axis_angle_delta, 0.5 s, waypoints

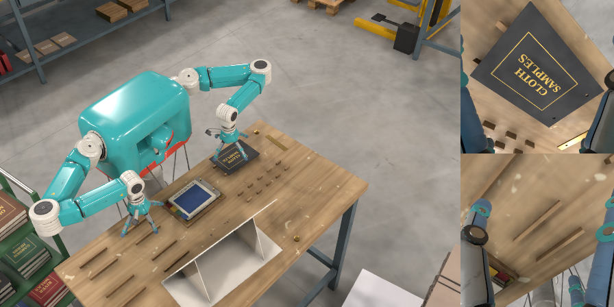R 299 -274 93, 2 0 -100, -100 4 -2, 126, tips 0 -73 123, 95 0 110, 0 72 124, -96 0 109. L 304 237 73, 0 6 -100, -99 14 1, 126, tips 0 94 108, 94 0 110, 0 -94 110, -94 0 110. Base. Camera 1271 -843 1494, -47 53 -71, 77 64 -4

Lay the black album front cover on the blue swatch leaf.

right position: 0.0 0.0 0.0; thumb: 0.0 0.0 0.0; index: 0.1 0.0 -0.1; middle: 0.0 -0.1 0.0; ring: 0.1 0.0 0.1
left position: 0.2 -0.1 -5.4; rotation: -0.17 -0.98 -0.06 0.1; thumb: 0.0 0.0 0.0; index: 0.0 0.0 0.0; middle: 0.0 0.0 0.0; ring: 0.0 0.0 0.0
base: 0.0 0.0 0.0
